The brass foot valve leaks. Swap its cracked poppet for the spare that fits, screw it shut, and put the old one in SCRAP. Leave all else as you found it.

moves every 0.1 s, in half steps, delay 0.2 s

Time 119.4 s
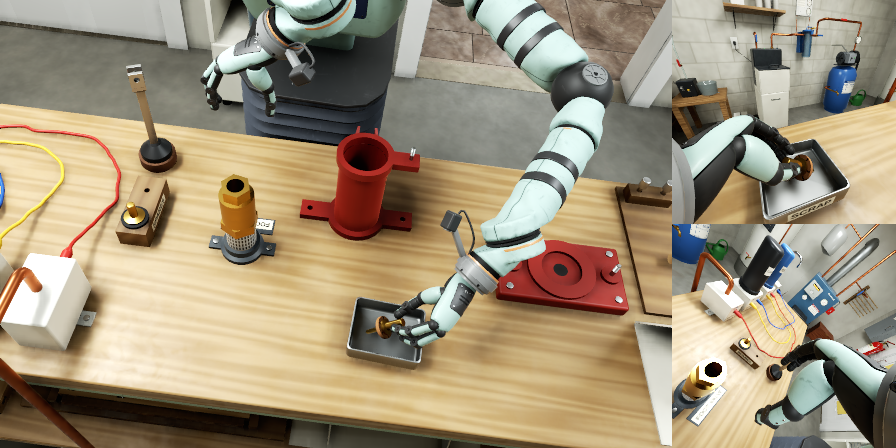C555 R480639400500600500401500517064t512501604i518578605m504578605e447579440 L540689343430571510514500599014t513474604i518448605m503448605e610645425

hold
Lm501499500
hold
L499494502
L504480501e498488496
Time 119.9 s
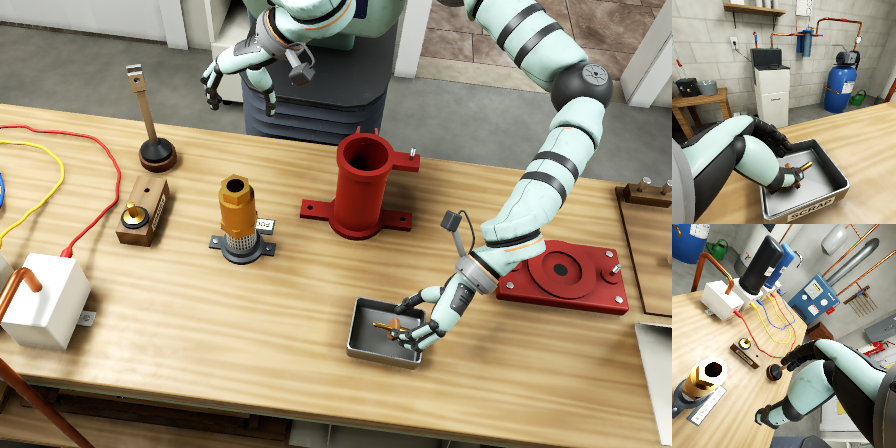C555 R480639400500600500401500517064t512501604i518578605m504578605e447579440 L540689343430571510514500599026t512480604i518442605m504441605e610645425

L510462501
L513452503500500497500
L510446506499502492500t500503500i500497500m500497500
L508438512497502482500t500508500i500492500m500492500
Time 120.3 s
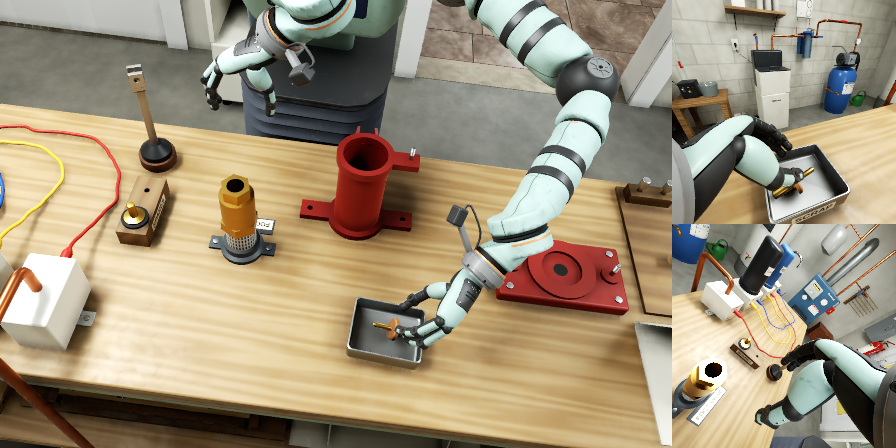C555 R480639400500600500401500517064t512501604i518578605m504578605e447579440 L542681343431572510514500599026t512480604i518441605m504441605e612640426

L505432518495500475500t500509500i500492500m500492500
L504430522495500472500m500494500
L503430524497500470500
L502434523497500470500
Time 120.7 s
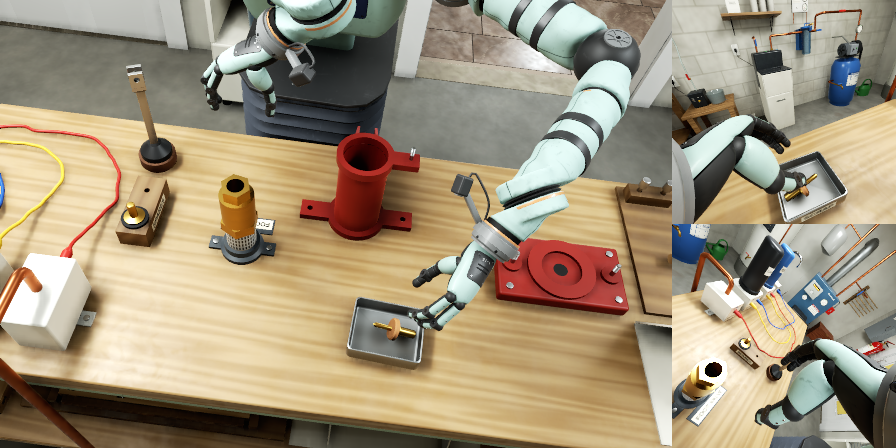C555 R480639400500600500401500517064t512501604i518578605m504578605e447579440 L544670346444582508514500599042t512488605i518434605m504433605e614627427

L501440520497500473500
L502458513499500480500
L501474508499502489500
L499486507
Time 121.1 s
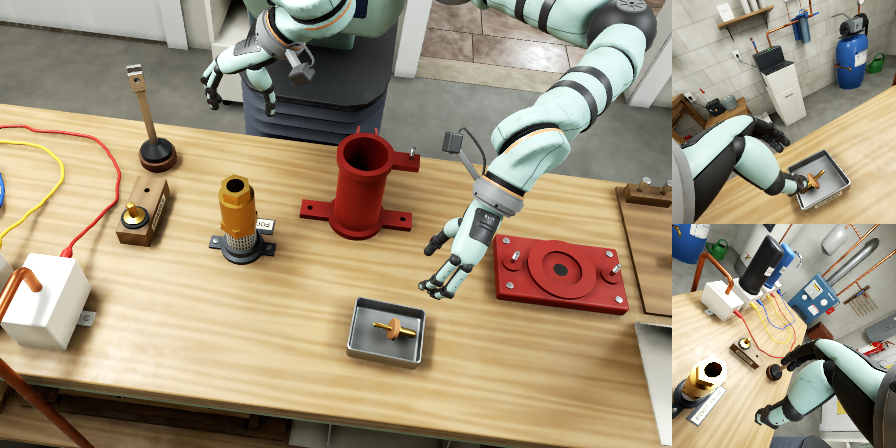C555 R480639400500600500401500517064t512501604i518578605m504578605e447579440 L545658350460592505514500599044t512489604i518433605m504432605e614618428

hold
hold
hold
hold
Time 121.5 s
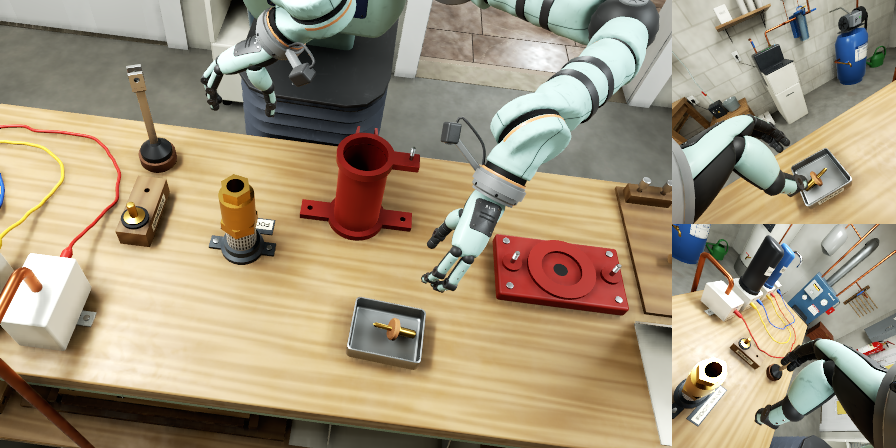C555 R480639400500600500401500517064t512501604i518578605m504578605e447579440 L546657350462592506514500599044t512489604i518433605m504432605e614617428

hold
hold
hold
hold
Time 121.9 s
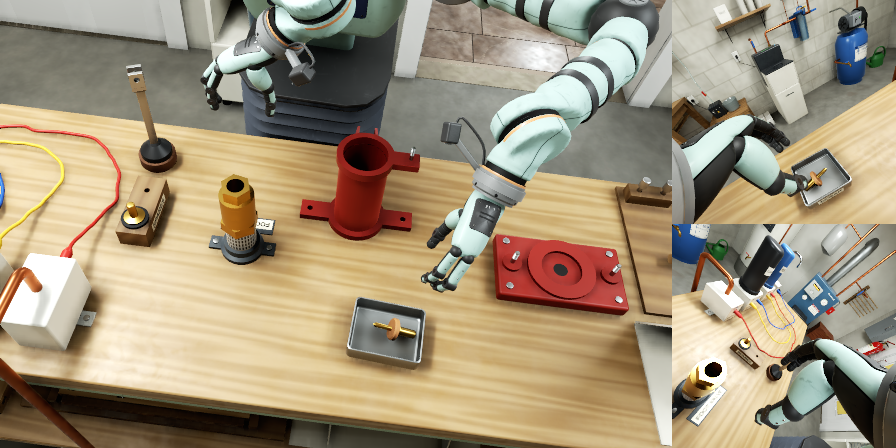C555 R480639400500600500401500517064t512501604i518578605m504578605e447579440 L546657350462592506514500599044t512489604i518433605m504432605e614617428

hold
hold
hold
hold
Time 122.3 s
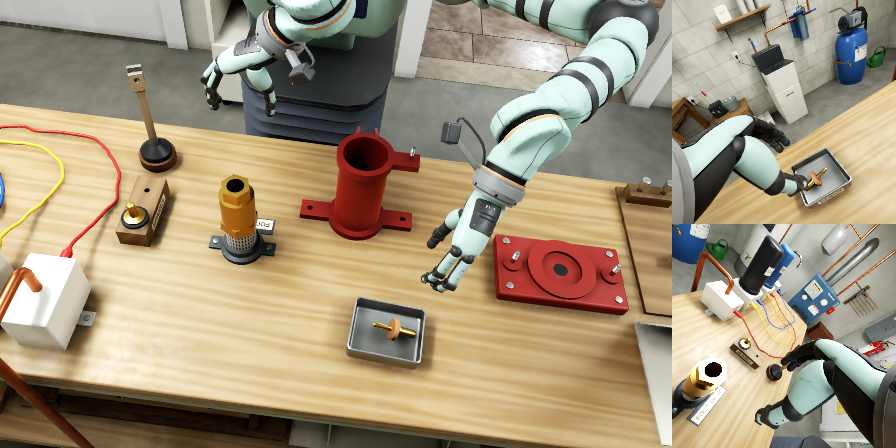C555 R480639400500600500401500517064t512501604i518578605m504578605e447579440 L546657350462592506514500599044t512489604i518433605m504432605e614617428

done
